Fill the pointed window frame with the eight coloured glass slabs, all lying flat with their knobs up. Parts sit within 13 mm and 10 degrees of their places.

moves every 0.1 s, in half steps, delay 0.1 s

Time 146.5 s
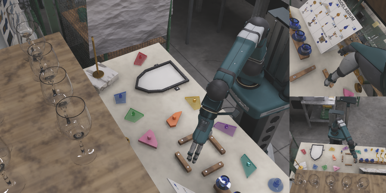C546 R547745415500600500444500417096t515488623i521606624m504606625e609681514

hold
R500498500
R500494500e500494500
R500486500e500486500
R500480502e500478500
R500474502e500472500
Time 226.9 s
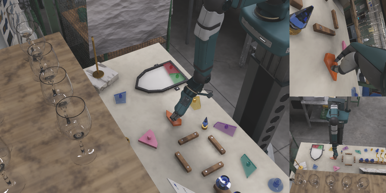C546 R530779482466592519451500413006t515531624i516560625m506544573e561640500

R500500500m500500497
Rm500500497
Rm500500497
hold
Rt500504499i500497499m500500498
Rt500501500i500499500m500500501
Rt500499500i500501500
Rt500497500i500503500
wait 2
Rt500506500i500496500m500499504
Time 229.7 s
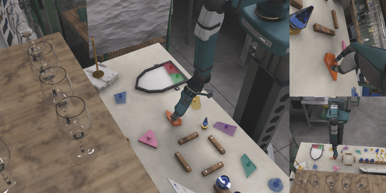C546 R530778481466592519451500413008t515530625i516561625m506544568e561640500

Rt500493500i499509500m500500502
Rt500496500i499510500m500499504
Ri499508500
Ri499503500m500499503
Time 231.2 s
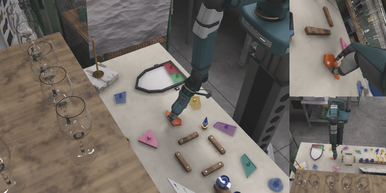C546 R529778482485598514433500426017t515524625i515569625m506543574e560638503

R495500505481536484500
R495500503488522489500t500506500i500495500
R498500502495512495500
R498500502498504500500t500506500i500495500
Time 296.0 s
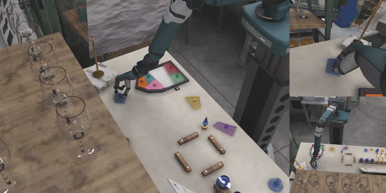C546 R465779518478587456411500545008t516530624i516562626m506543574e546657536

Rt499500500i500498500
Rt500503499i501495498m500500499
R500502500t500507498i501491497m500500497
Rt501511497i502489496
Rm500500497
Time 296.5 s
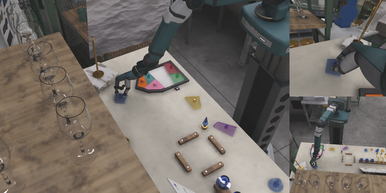C546 R465779518478587456411500545005t516531624i516560625m506544572e546658536

Rt500509497i501491497m500500497
R500500500t500505499i500494499m500500497
R500498500t500504499i500495499m500500497
R500498500504496499500m500500497
R498498500507492497500t500505499
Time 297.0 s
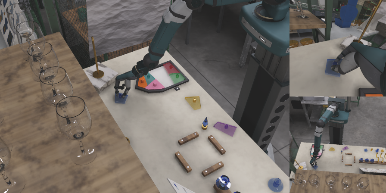C546 R465779518479587456410500544006t515531624i516560626m506544568e546657536

R497496497514486493500
R497494497523478491500
R495494495531466490500
R495496493537458492500t501507498i501494498
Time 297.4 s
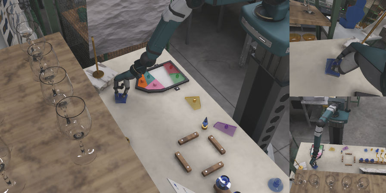C546 R465778518490594468404500529006t515530624i516560626m506544567e546656536

R495496493539452492500t501508498i501493498m500500499
R497496493540448495500t501506499i501495499
R497496493539448499500
R500498492534452502500t500505499
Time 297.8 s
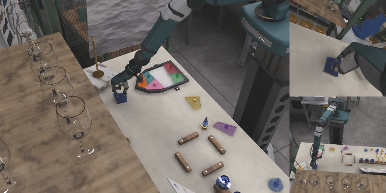C546 R464778518500600494400500494006t516531625i516560626m506544566e546656534

R502500492528460504500i501495498m500500501
R503500495523468505500
R500500498515478505500
R500498498510486502500
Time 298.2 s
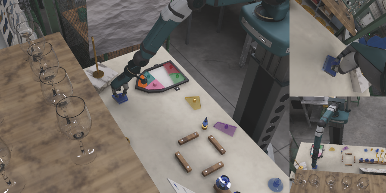C546 R464778517496599510405500470006t516531625i516560626m506544567e546656533

hold
R500500500502498500500
R500500500
hold
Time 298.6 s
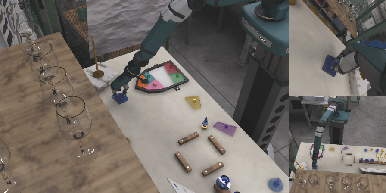C546 R464778517496599513406500467006t516531625i516560626m506544567e546656533

hold
R500502500
Rt500504499i500496499
R502502500t500501500i500499500
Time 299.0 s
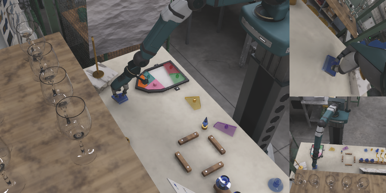C546 R464778517496599512406500467007t516531625i516560626m506544567e546656533

Rt500499500i500501500
R500502502t500497500i500503500
Rt500496500i500503500
hold
Rt501499500
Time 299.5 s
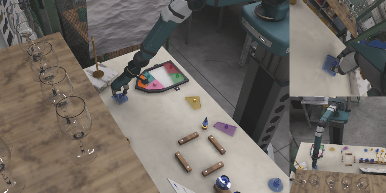C546 R464778518496599513406500467012t515527625i516563626m506544567e546656533

Rt500501500i499502500
Rt500507500i500494500m500500507
hold
Rt499506500i500493500m500500506
Rt500503499i501496499
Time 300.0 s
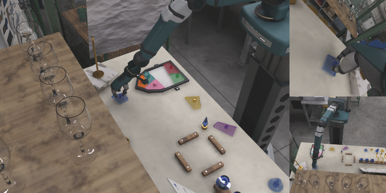C546 R464778517496599512406500467007t515531625i516560626m506544573e546656533

Rt500507497i501492497m500500499
Rt501511497i502489496m500500497
Rt501512497i502488496
Rt501512497m500500497
Rm500500497
Rm500500497
hold
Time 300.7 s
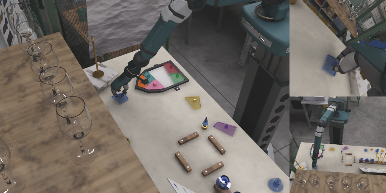C546 R464778518496599512406500467005t515532625i516559626m506544569e546656533

R500500498m500500497
R500496498
R500490498
R500478500m500500497
R505464503
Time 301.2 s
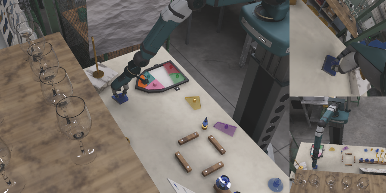C546 R464777517496599512406500467005t515532625i516559626m506544566e546654533

R524446512
R550434523500502500500m500501498
R585440540500504500500
R613458554500506500500
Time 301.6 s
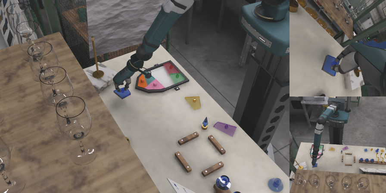C546 R471766521495599513405499468006t515532625i516559626m506545563e548637535

R628478561500506498500
R632492562502508498500
R634506563502508498500
R630514562500510498500
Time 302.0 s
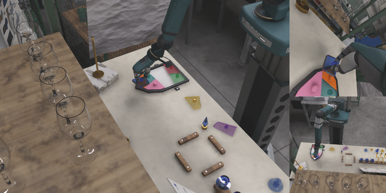C546 R498762532495599513404499473006t515532625i516559626m506545563e552625540

R614526556500510498500
R592534547500510498500
R562532532
R536524520500504500500
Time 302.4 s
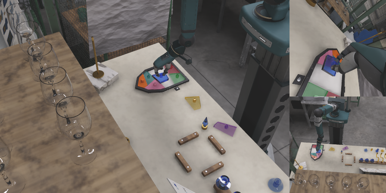C546 R520768542497599514402500479006t515532625i516559626m506545563e551627545

R516512510
hold
R502500502500500498500
hold
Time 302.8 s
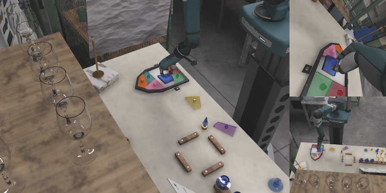C546 R523770544497599514402500481006t515532625i516559626m506545563e550629546

hold
hold
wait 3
R500504500
R498508500
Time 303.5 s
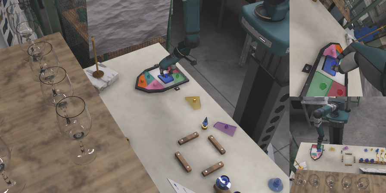C546 R523770544497599514402500481006t515532625i516559626m506545563e550629546

R498510500498502500500t502512496
R500510500
R502512500
R500514500
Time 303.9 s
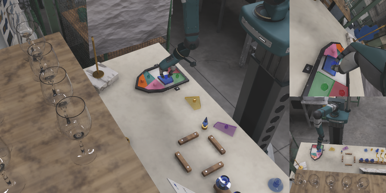C546 R523773544498599514402500481006t516532624i516559626m506545563e549632546

R500516500
R500514500
R500512500
R500508500
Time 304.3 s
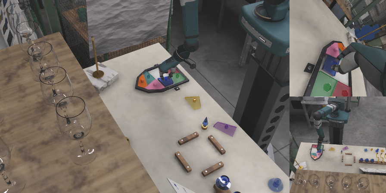C546 R523776544498599514402500481006t516532624i516559626m506545563e548635546

R500506500
R502504500
R502502498
R503500495500498500500
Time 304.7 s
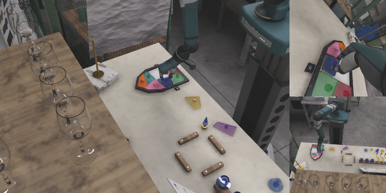C546 R523777544498599514402500481006t516532624i516559626m506545563e548636546

R506500491
R506500491500498500500
hold
hold
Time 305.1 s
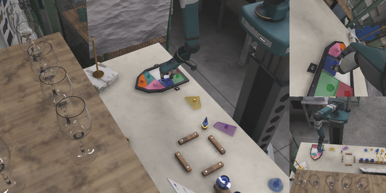C546 R524777543497599514402500480006t516532624i516559626m506545563e548636545

hold
Rt501506498i501494498
Rt500501500i500500501
Rt500498500i500502500
Rt500496500i499504500
R500502500t500496500i499504499
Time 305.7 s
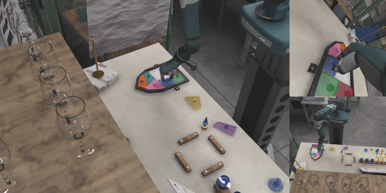C546 R524777543497599514402500480008t516530625i516561626m506545563e548636545

hold
Rt500501500i500503500
Rt500501500i500503500
R500494500t500498500i500508500m500500502
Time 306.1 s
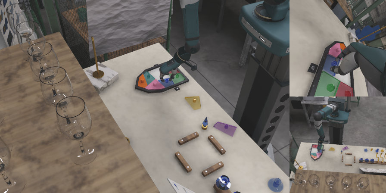C546 R524777543497599514402500480012t516528624i516564626m506545563e548636545

R500482500m500499507
R511464488500496500500i500504500m500500506
R527450469502488500500i500499500m500500506
R553452444504478501500m500499505
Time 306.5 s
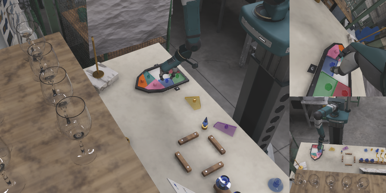C546 R526770540497599514403500477018t516525624i515571626m506545569e550630543

R575466422506470501500
R588484409505462503500m500499503
R591498404505456503500
R588510407506456501500
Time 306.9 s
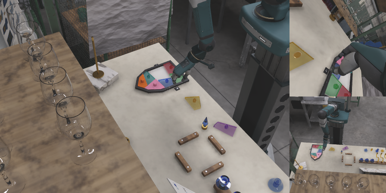C546 R542766523491598517412500453016t516525624i515569626m506543573e553627527

R578518417504460501500
R561520436502470502500
R541516456500480502500
R524512475500490500500
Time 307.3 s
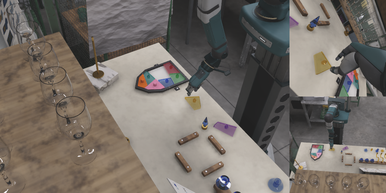C546 R555769510485598516425500434016t516525624i515569626m506543574e556633512

hold
R503502495
R501500496500500500500
hold
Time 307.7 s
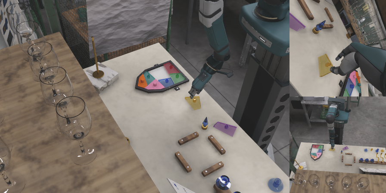C546 R556770509485598516426500433016t516525624i515569626m506543574e557634510

hold
R500500500500500500500
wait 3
R502502500502496500500
R502506498505492503500
R502510498508484510500
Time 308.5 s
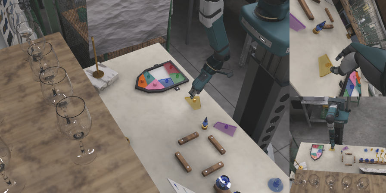C546 R556770509485597516427500431016t516525624i515569626m506543574e557634509

R502512498513476515500
R504518499516468520500
R507522497519464525500
R508524500517466526500
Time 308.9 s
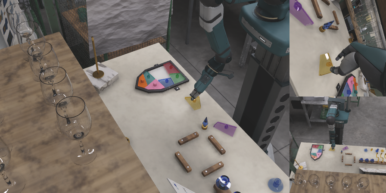C546 R556773508470593521441500419016t516525624i515569626m506543574e557642506

R506522499513472523500
R502522498507484514500
R502520500503494505500t500501500i500498500
R502514500t500505499i500494499
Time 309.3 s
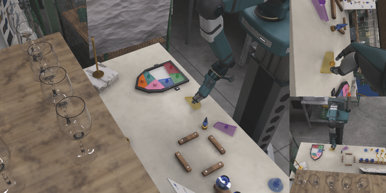C546 R557777508455586523455500410016t516525624i515569626m506543574e556651504

R500506500t500505500i500494500
Ri500495500
Rt500503500i500496500
Rt499504500i500494500
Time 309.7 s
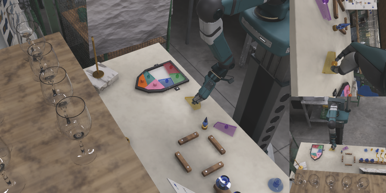C546 R557779508454586523456500410009t515529624i516563626m506543574e556652504

Rt500504500
Rt500501500i500499500
Rt501504499i501495498
Rt501508498i502492497m500500497
Rt500507498i501493498
Rt500504499i500496499m500500497
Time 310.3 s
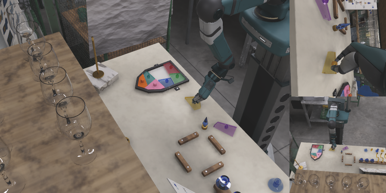C546 R557779508454586523456500410006t515531625i516560625m507543572e556652504

Rm500500497
Rm500500497
R500498500m500500497
R500498500498502498500
R498498500497506493500
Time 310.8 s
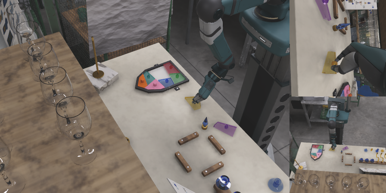C546 R557778508455586523455500410006t515531624i515560626m507544568e556651504

R496496501493516486500
R494494501486526480500
R493496503481536473500
R493496503476544470500m500501499
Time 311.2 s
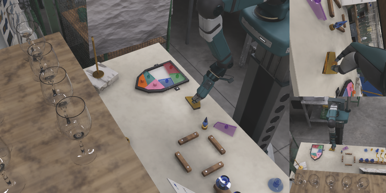C546 R556778508467592522444499417006t515531624i515560626m507544568e556646507

R493496503472552471500t501505498i501495498
R493496505471556473500t501506498i501494498m500500498
R494498507470554477500t501505498i501495498m500500498
R495498505471550481500t501505499i501496499m500500499
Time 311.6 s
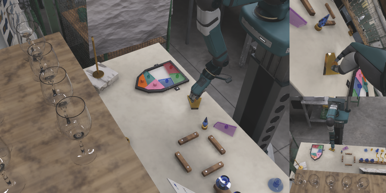C546 R556778509493599510417500444006t515531624i516560625m507544566e555642511

R497498505474544488500t501504499
R499500506479534491500i500497499m500500501
R499500504487522495500i500496499
R500500502492514498500
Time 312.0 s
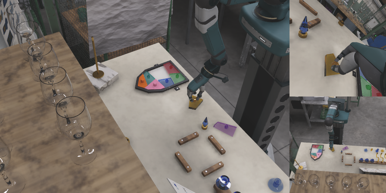C546 R556778509502600493405500470006t515531624i516560625m507544566e553643513

R500498502496506499500
R500500502498502500500
R500500500
hold
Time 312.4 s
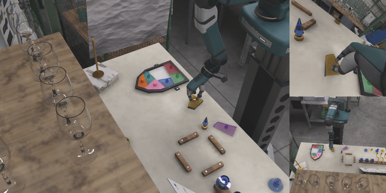C546 R556778509503599490403500474006t515531624i516560625m507544566e553643513

R500498500500500500500
hold
hold
hold
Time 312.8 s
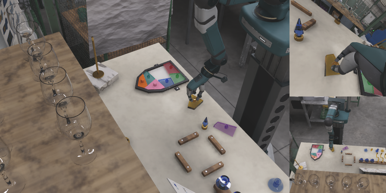C546 R556778509503599490403500474006t515531624i516560625m507544566e553643513

R502502500
R502504500t500503499i500496499
Rt500501500i500499500
Rt500499500i500501500
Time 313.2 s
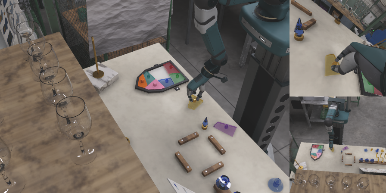C546 R556778509503599490404500474008t515530624i515561626m507544566e553644513

Rt500497500i500503500
Ri500502500
hold
Rt500505500i500495500m499499508
Rt500505500
Ri501494500
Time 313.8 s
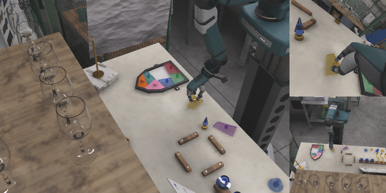C546 R556779509503599490403500474006t515531624i515561626m506543572e553644513

Rt500501500i501497499
Rt500505499i501493498m500500499
Rt500509497i501490496m500500497
Rt501511497i502489496
Rt501511497i502488496m500500497
